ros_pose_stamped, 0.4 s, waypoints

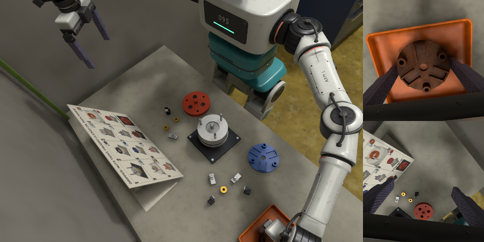R 541 -225 362, 0 0 -100, -82 -58 0, 128. L 523 589 18, 0 0 -100, -4 -100 0, 115. Base. Camera 654 481 866, -22 -47 -86, -74 65 -16
right_pose: {position: {x: 0.5410, y: -0.2252, z: 0.3621}, orientation: {x: -0.888, y: 0.460, z: 0.001, w: 0.000}}
right_gripper: {position: 0.1280}
left_pose: {position: {x: 0.5232, y: 0.5888, z: 0.0185}, orientation: {x: -1.000, y: 0.020, z: -0.001, w: 0.002}}
left_gripper: {position: 0.1152}
base: {forward: 0.0000, left: 0.0000, turn_left: 0.000}

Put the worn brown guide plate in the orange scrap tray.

right_pose: {position: {x: 0.5407, y: -0.2255, z: 0.3622}, orientation: {x: -0.888, y: 0.460, z: 0.001, w: 0.001}}
left_pose: {position: {x: 0.5231, y: 0.5884, z: 0.0176}, orientation: {x: -1.000, y: 0.020, z: -0.002, w: 0.002}}
left_gripper: {position: 0.1280}
